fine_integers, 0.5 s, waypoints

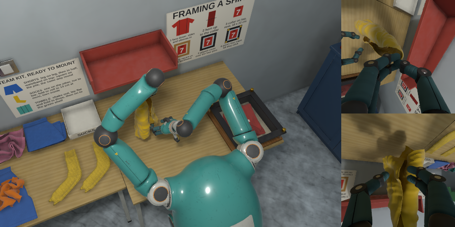R 414 93 235, 70 23 -67, -33 94 -1, 38, tips 0 -28 145, 12 27 146, -12 27 147. L 483 123 443, 54 1 -84, 83 17 54, 0, tips 0 -1 141, 12 -3 144, -12 -3 144. Base. Camera -378 395 1491, 53 -25 -81, -41 -91 1
41378,9331,23454,-3908,22812,1557,3830,0,-2825,14535,1151,2713,14644,-1152,2716,14676,48342,12251,44313,17129,20361,5117,0,0,-111,14093,1151,-337,14433,-1152,-278,14439,0,0,0

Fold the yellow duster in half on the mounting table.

43325,10292,20382,-3250,22933,1356,4185,0,-3004,14533,1152,2810,14639,-1152,2813,14671,48346,12238,44320,17125,20362,5116,0,0,-1511,13208,1151,976,13730,-1152,1084,13715,-2,3,0
